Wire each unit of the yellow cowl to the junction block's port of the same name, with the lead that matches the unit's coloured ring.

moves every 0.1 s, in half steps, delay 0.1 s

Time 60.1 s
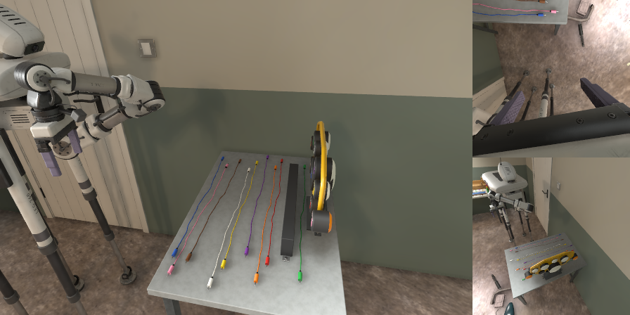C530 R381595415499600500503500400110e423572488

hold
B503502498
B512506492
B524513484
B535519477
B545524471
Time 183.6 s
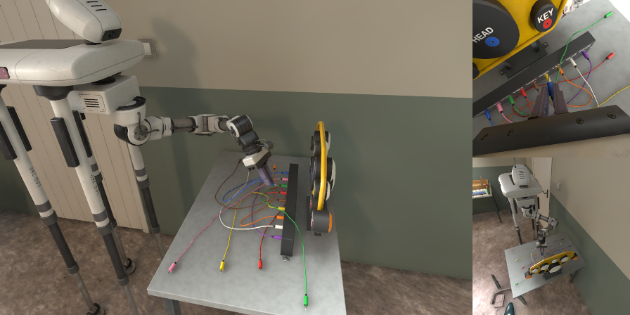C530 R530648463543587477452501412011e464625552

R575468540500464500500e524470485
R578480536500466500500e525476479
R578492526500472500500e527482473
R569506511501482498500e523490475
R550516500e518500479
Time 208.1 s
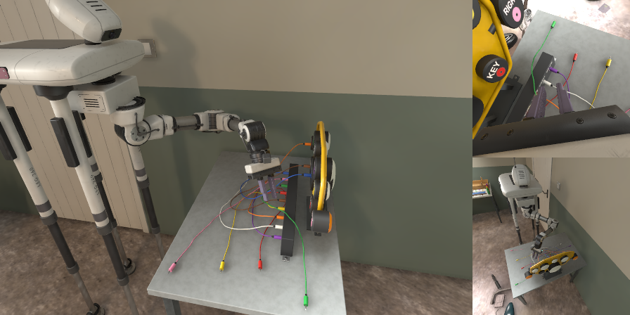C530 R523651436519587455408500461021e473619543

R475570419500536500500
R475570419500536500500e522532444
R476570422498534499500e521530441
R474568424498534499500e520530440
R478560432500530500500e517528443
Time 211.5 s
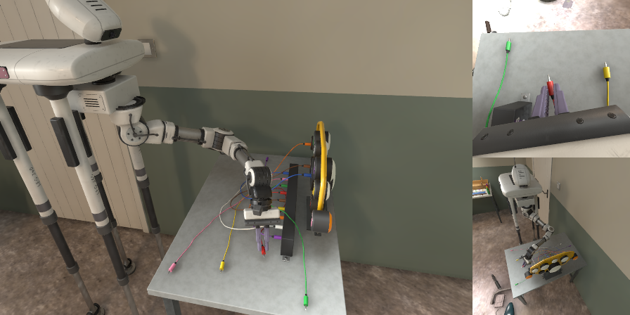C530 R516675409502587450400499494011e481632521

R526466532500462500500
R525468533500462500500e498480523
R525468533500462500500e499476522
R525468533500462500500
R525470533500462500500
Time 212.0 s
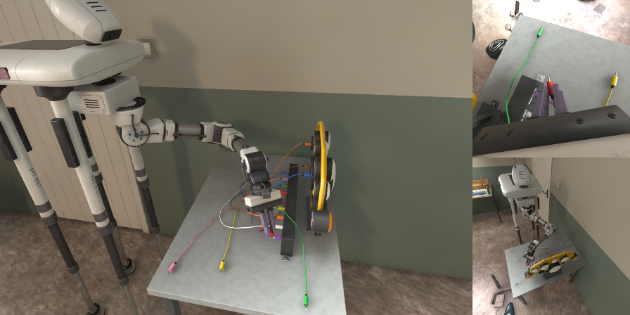C530 R523665418521587455410500457011e480626529

R524474535502460501500
R524474535502460501500
R524474535500462500500
R525476536500462500500e498482509
R525478536500462500500e501480506
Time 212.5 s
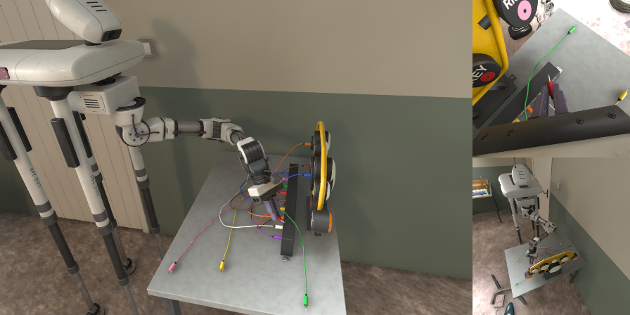C530 R529659426534587465428500430011e479624531

R524480535501462498500e502482504
R522482534500462500500e503486502
R524480535500462500500
R524482535500462500500
R532488534500462500500
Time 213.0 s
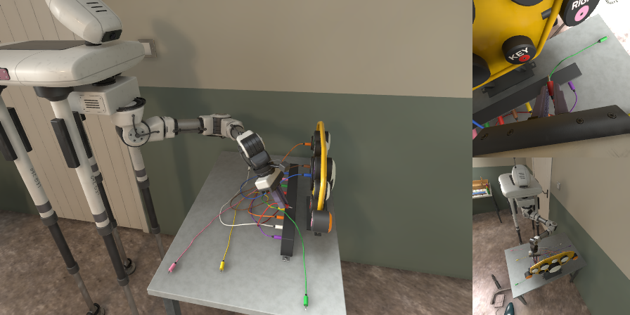C530 R536653436545587480460500408011e480619532

R541498528502466501500
R548510516502476501500
R544518501
R527516497501496498500e504500488
R511506498e502496497
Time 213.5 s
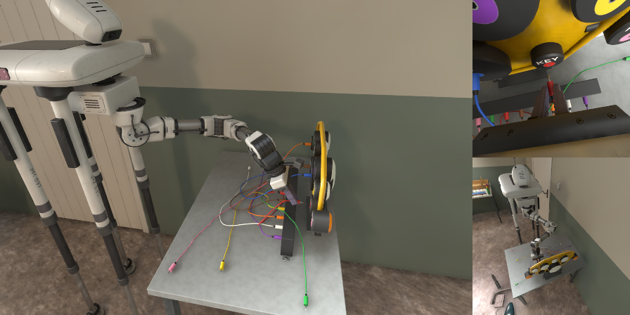C530 R546655440548587490477501403011e482619528

R503500500e500496500
hold
hold
hold
hold
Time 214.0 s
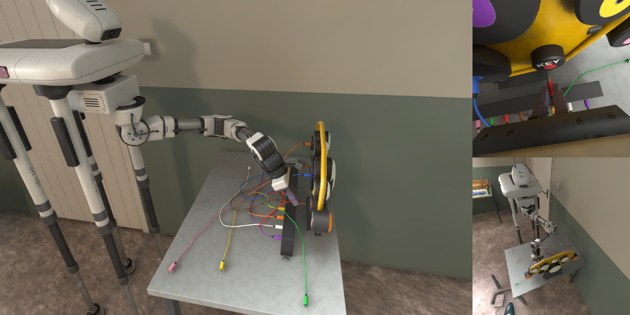C530 R547655440548587490477501403011e482618527

R505500494499500502500
R510500487
R512500487
R513500492
R515498494498500499500
R516498495
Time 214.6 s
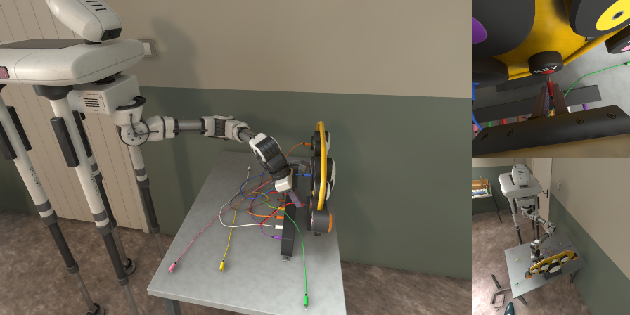C530 R549655437547587490477501403011e483618524

R521500495
R522500494
R522500494
R521502495
R521502495
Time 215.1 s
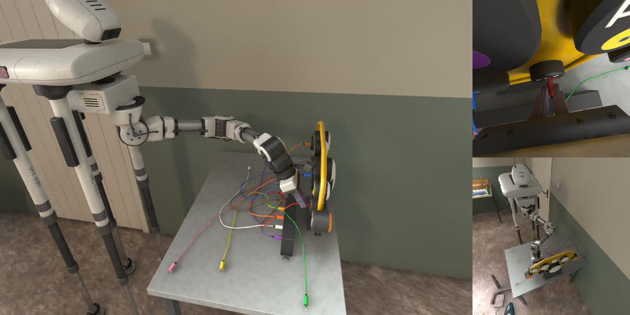C530 R552655436546588490478500402011e484618522

hold
hold
R506502499500500497510
R500502500500500497511
R498502499
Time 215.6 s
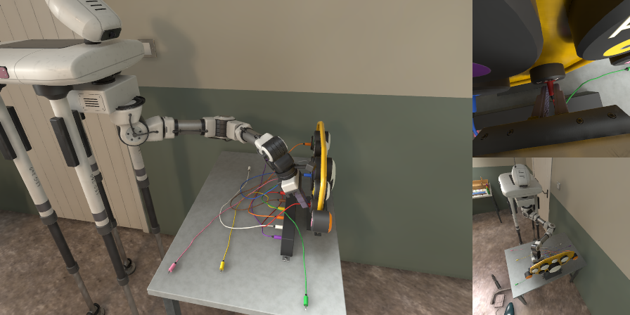C530 R553655436547588490478501402011e484618522

hold
hold
R497496500
R486480499498502499500e499486512
R472466494498506499500
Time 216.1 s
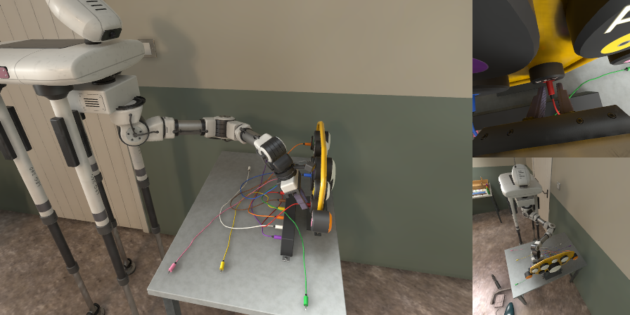C530 R553655436547587489478500403022e484618522

R456478472501518498500
R445504447503528500500
R442528430503534500500e504514485
R443536426501536498500e504516481
R448536426501536498500e505518476
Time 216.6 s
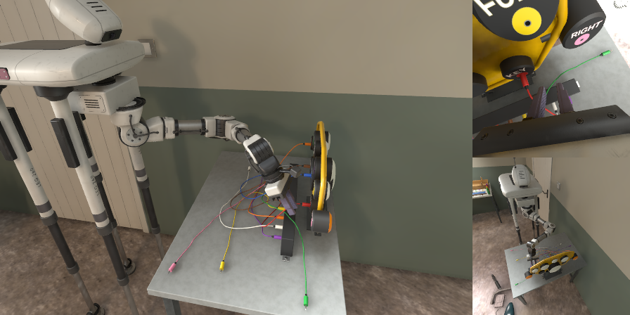C530 R539655423545587479455502411022e485618521

R454538428501536498500e506520472
R464536428501536498500e507518468
R474536428501536498500e507516463
R485534429501536498500e508512459
R497532430501536498503
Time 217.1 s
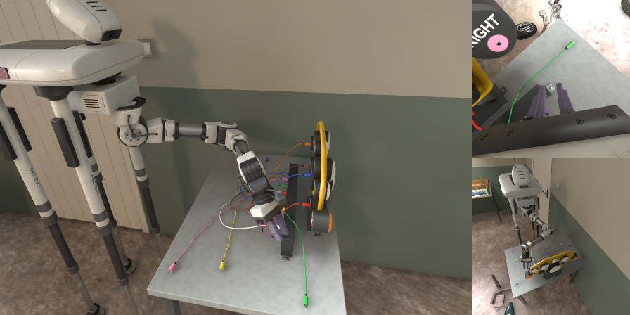C530 R530664406538587468430503428022e486622514

R508530432501536498500
R516530432501536498500
R523530432501536498500
R532528434501536498500
R537528433501536498500
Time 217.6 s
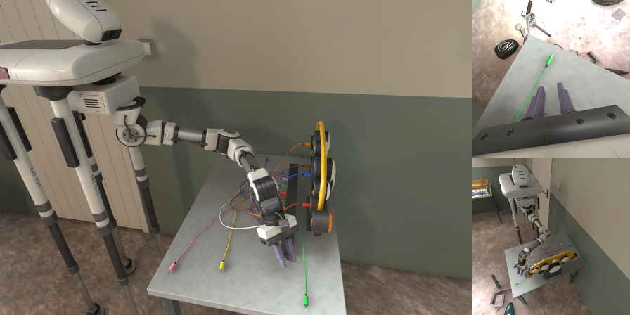C530 R533672388526587458411505455025e488625500

R539526434500534497500
R533522445500530497500
R525518459501524498503e495494439
R515510476500514500500
R508502489
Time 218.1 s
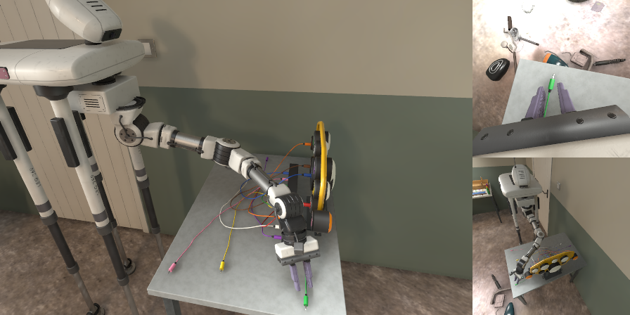C530 R541678373514587453402505481025e487625479

hold
hold
hold
R504516495501500498500
R506534492
R506542492
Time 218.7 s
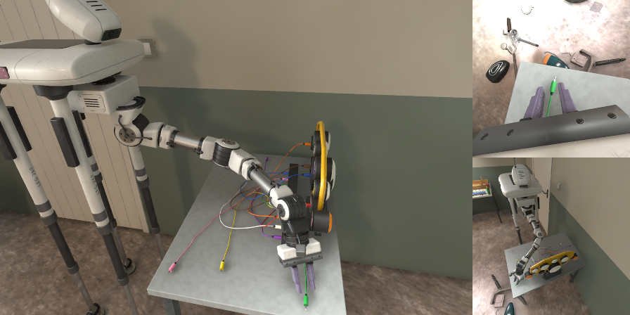C530 R542680372514587453402506481028e486626477

R506538495498500499494
R502530497
R500528500
R500516500
hold
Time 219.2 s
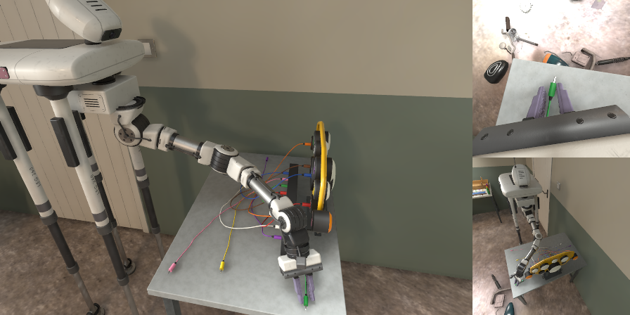C530 R543688371514587452402506482022e485630475

hold
R499506502503500500478
hold
R503506502
hold
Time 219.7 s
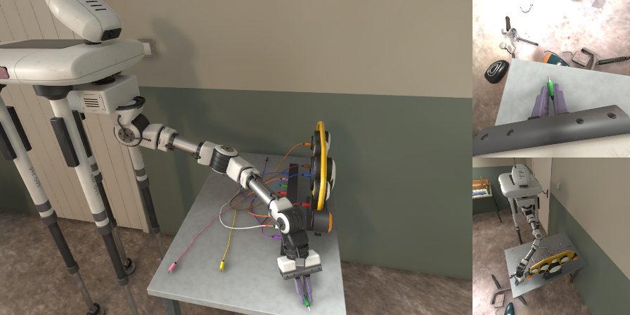C530 R543688371515587453402507482011e485630475

hold
hold
R500480507500498500500
R494456515500494500500e511476528
R475438534499486502500e516472562
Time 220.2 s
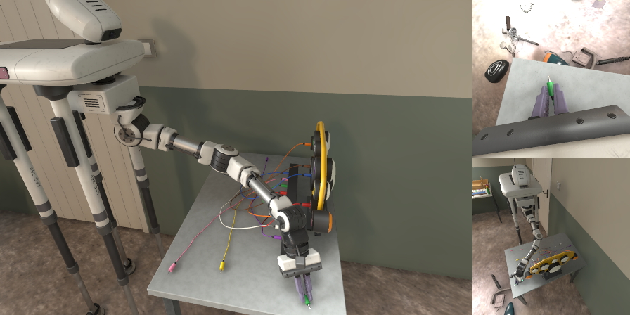C530 R542684372516587453402507480010e486628478

R454442555499476502500e515480591
R441460573499468502500e507492605
R434472578499464504500
R432478582499464504500
R432480582500464503500
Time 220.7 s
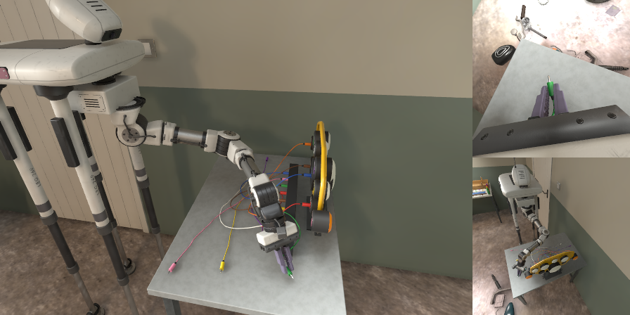C530 R530674389526587457410506456010e488626498

R434480583499462502500e484502578
R437478585498462503500e482498574
R444474593498462503500e480498575
R455470598500464503500e476498572
R469464602500466503500e473492570
